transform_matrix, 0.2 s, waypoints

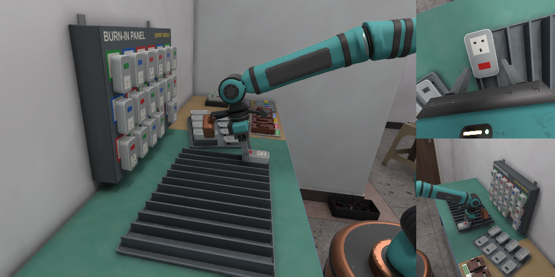R 583 -306 56, -26 12 -96, 43 90 0, 68. Camera 927 427 437, -24 -89 -39, -97 25 4
matrix: -0.864 0.427 -0.265 0.583 0.410 0.904 0.121 -0.306 0.291 -0.004 -0.957 0.056; gripper: 0.068

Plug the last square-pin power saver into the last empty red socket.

matrix: -0.865 0.428 -0.263 0.583 0.410 0.904 0.122 -0.305 0.290 -0.003 -0.957 0.050
